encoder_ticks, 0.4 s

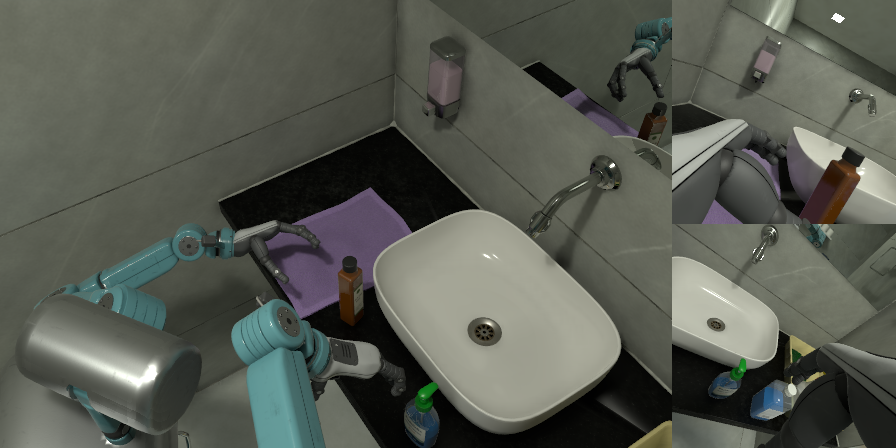R joints 143 8 -82 99 -90 98 -89, 466 37 317, 0 0 -100, 100 0 0, 96, tips 15 -12 123, 21 106 124, 4 106 125. L joints -32 28 57 132 93 -32 37, 413 437 134, 70 -64 -32, -70 -70 -13, 86, tips 15 3 124, 21 -97 125, 4 -97 125. Torso joints 145. Base. Camera 408 -455 1235, 6 66 -75, 99 -14 -4
3672,2138,1120,3171,1026,3167,1033,96,15,-12,123,21,106,124,4,106,125,1684,2372,2699,3551,3111,1681,2467,86,15,3,124,21,-97,125,4,-97,125,145,0,0,2048

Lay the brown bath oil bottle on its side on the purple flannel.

3671,2138,1120,3172,1026,3166,1033,96,15,-12,123,21,106,124,4,106,125,1763,2252,2555,3517,3133,1784,2412,86,15,4,124,21,-97,125,4,-97,125,145,0,0,2048
